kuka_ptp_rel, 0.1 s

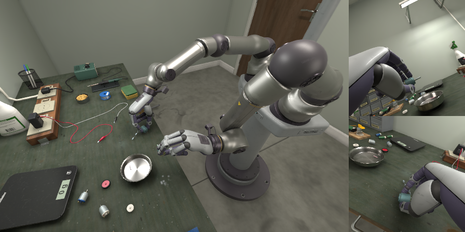R joints -28 82 35 -1 31 4, 694 181 18, -10 33 -94, 91 42 6, 0, tips 15 34 136, 24 67 138, 6 33 89, -11 28 78. L joints 15 49 127 -9 -99 -13, 607 364 100, 89 9 -45, -43 -18 -89, 15, tips 17 -36 137, 24 -67 137, 5 -67 137, -11 -28 70. Camera 593 657 524, -5 -73 -68, -100 8 0

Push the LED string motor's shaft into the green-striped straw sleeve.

R: PTP_REL {A1 -0.36, A2 -0.76, A3 0.30, A4 -0.65, A5 0.46, A6 1.05}
R: SET_thumb({thumb_x -0.1, thumb_y -4.6, thumb_z 1.5})
R: SET_index({index_x 0.5, index_y 4.3, index_z 2.0})
R: SET_middle({middle_x 0.0, middle_y -0.4, middle_z -1.2})
R: SET_ring({ring_x 0.0, ring_y -0.3, ring_z -1.5})
L: PTP_REL {A1 -1.29, A2 0.47, A3 -0.15, A4 1.26, A5 -0.31, A6 -0.12}
L: GRIP(0.1)
